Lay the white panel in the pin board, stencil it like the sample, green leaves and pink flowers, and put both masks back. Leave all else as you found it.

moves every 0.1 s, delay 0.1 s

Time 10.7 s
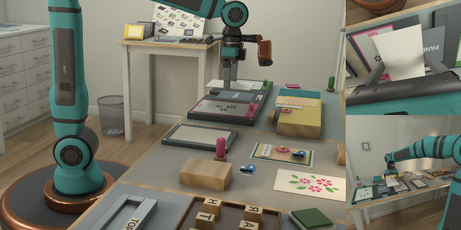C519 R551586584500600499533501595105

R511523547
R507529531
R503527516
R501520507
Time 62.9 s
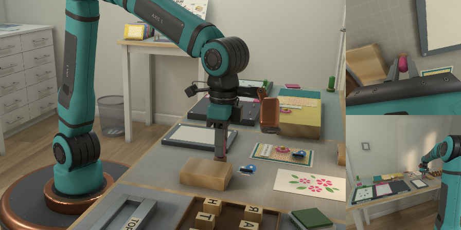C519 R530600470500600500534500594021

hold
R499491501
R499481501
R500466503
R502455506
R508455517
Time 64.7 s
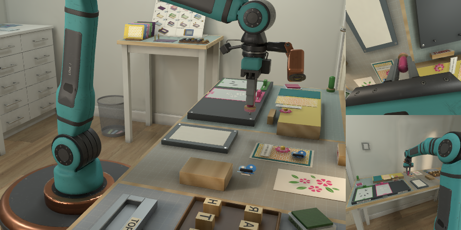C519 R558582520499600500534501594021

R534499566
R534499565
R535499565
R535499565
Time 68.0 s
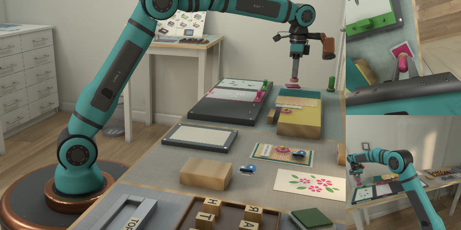C519 R621593636500600500534500594021

R498509500
R498506500
hold
hold
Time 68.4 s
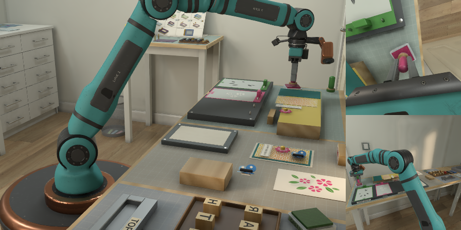C519 R620596636500600500534500594021

R499500500
R499494501
R498484500
R494470498
R487460493
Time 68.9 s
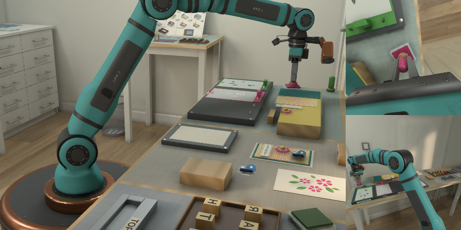C519 R620594636500600500534500594021

R474463485
R460472476
R448483469
R441492465
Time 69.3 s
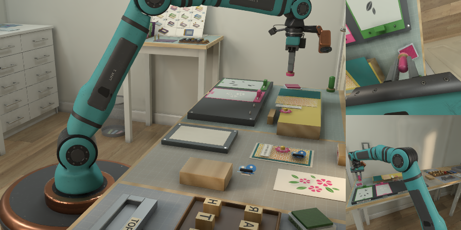C519 R612583631500600500534500594021

R438496463
R437498462
R437498462
R436499462
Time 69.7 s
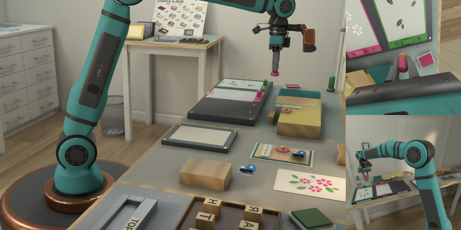C519 R593582618501600500534500594021

R436501463
R439504463
R447513469
R459522476
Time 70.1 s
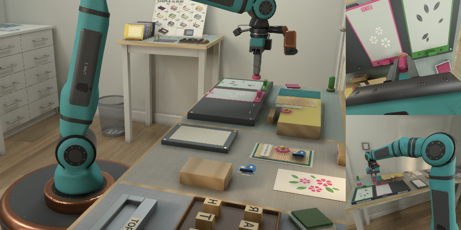C519 R573583606501600500534499594021

R474528485
R486528492
R493523497
R497516499
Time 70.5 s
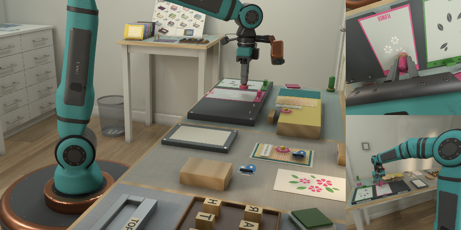C519 R565592601500600500534500594021

hold
hold
R499501501
hold
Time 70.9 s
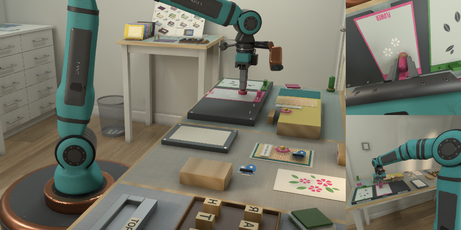C519 R565595601500600500534500594021

hold
R497501501
R495501502
R494501503
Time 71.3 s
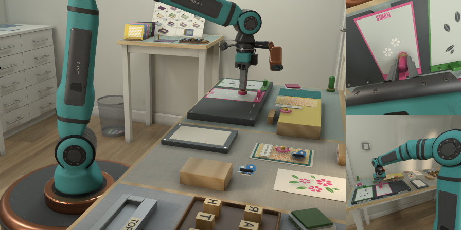C519 R565595601500600500534500594021

R493501503
R493501503
R493500503
R495497502
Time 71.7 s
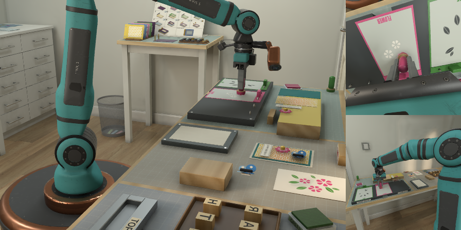C519 R563595602500600500534500594021

R497494501
R502493496
R506495491
R506501491
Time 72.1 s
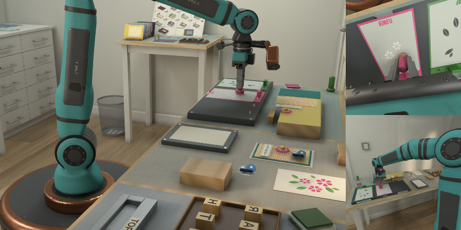C519 R563594601500600500534500594021

R503505494
R499505498
R496502501
R494501502
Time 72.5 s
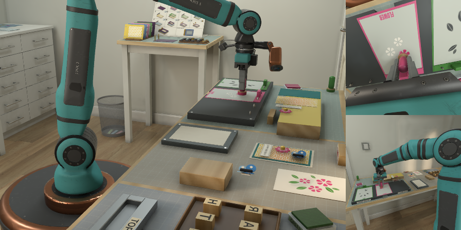C519 R564595599500600500534500594021

R493501503
R493501503
R493500503
R495497502
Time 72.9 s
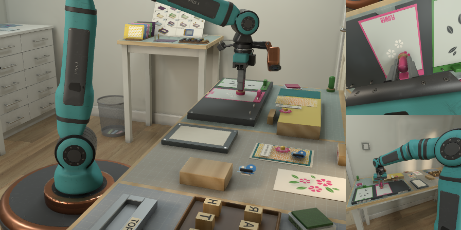C519 R562595600500600500534500594021

R494494502
R484493503
R474495504
R475500504
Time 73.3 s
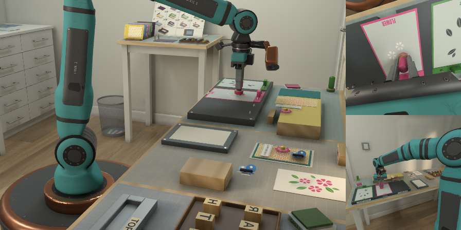C519 R559594600500600500534500594021

R484505503
R492505502
R495504502
R495501502
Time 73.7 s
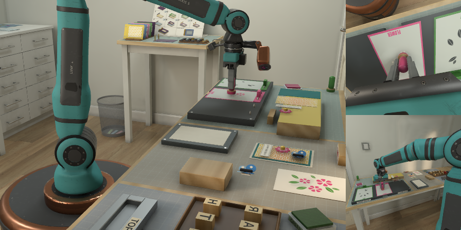C519 R554595601500600500534500594021

R494501502
R495501502
R495500502
R496497502
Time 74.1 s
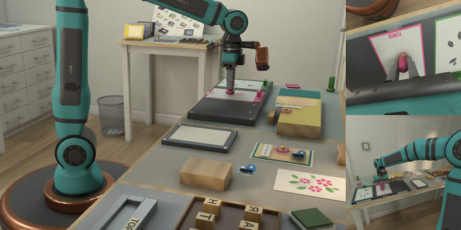C519 R553595602500600500534500594021

R498494499
R506493485
R513495471
R513501471
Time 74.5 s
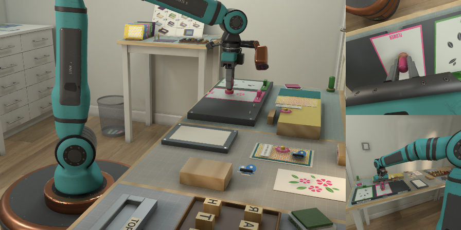C519 R554594600500600500534500594021

R508505481
R502505493
R498502499
R496501501
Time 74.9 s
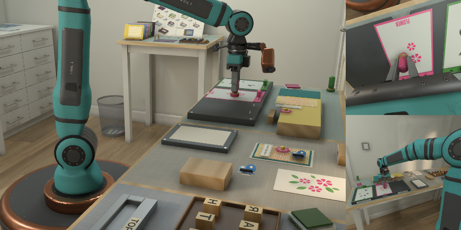C519 R557595593500600500534500594021

R495501502
R494501502
R494501503
hold
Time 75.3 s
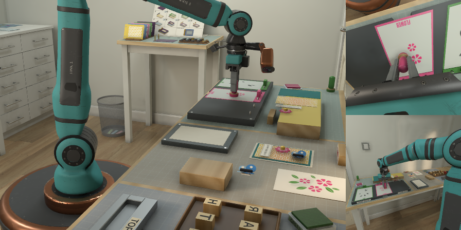C519 R555595594500600500534500594021

hold
hold
hold
R498493501
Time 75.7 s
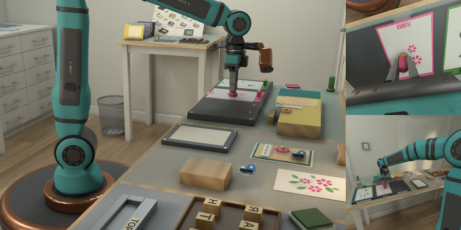C519 R555595594500600500534500594021

R498484500
R497472494
R496465485
R492468469
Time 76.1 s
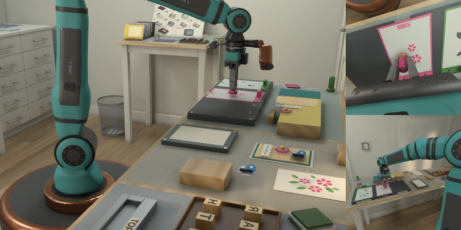C519 R555590593500600500534500594021

R489475454
R487486441
R486492434
R485497430
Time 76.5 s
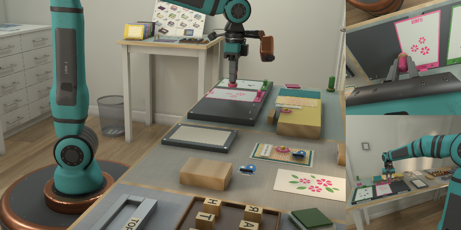C519 R552583578500600501534499594021

R484498429
R484499429
R484499429
R484499429
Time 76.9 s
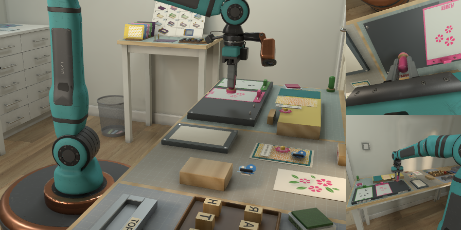C519 R547582556500600501534499594021

R484499428
R484499428
R484499428
R484499428
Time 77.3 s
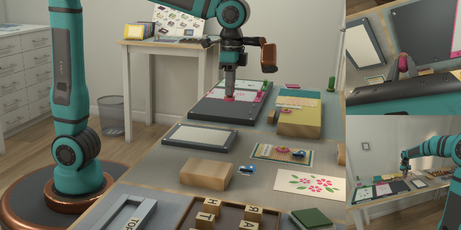C519 R543582536500600501534499594021

R484499428
R484499428
R484499429
R484499429
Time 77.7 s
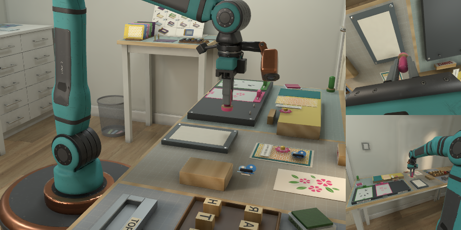C519 R539582513500600501534499594021

R484500428
R484500428
R484501430
R486508437
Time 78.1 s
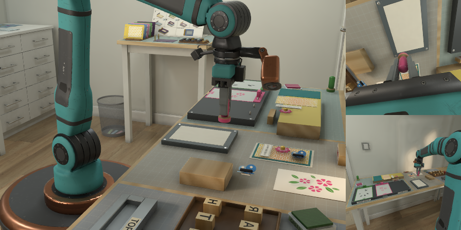C519 R534583487500600501534499594021

R488517447
R492529464
R495538480
R497538492
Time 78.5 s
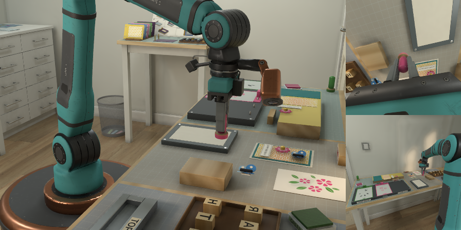C519 R530589471500600500534500594021

R498532498
R499523500
R499515500
hold
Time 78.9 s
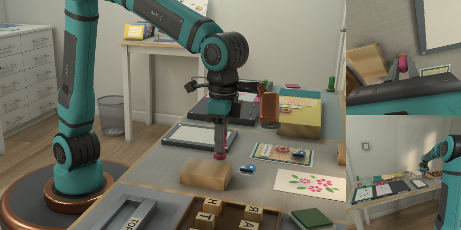C519 R530599470500600500534500594021

hold
hold
hold
hold
R499500501500500500525
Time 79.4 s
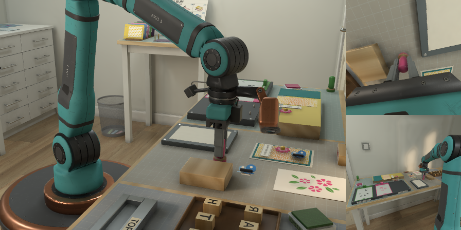C519 R530600470500600500534500594021

hold
hold
hold
R499494501
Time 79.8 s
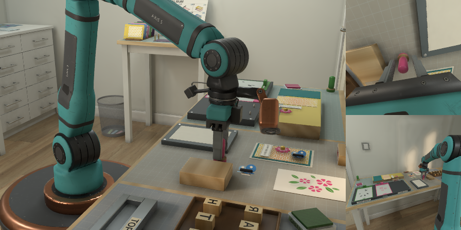C519 R530601470500600500534500594046

R499486501
R499476501
R499466501
R501464505
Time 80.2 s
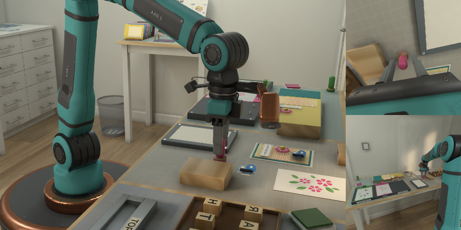C519 R530595470500600500534500594046

R504469514
R510479529
R517487546
R522493558
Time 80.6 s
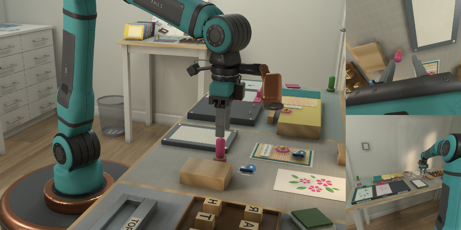C519 R532588475500600500534500594046

R525496565
R525498568
R525498569
R526498569
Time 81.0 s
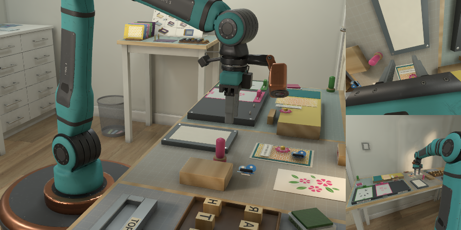C519 R541587498500600499534501594046

R526499569
R526499569
R526499569
R526499569
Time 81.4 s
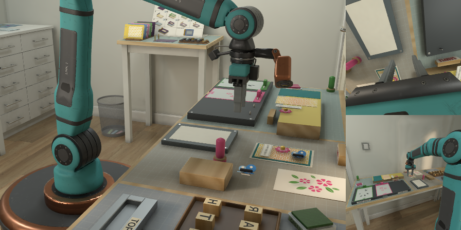C519 R550587520500600499534501594046

R526499569
R526499569
R526499569
R526499569
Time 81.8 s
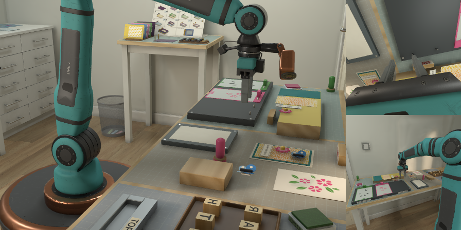C519 R557587539500600499534501594046

R527499569
R527498570501499499500
R527498570
R526499569
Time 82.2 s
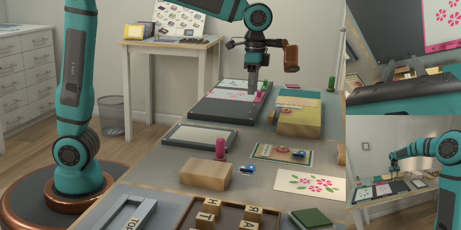C519 R566587561500600499533501594046

R526500569
R524504565
R521512557
R516520543
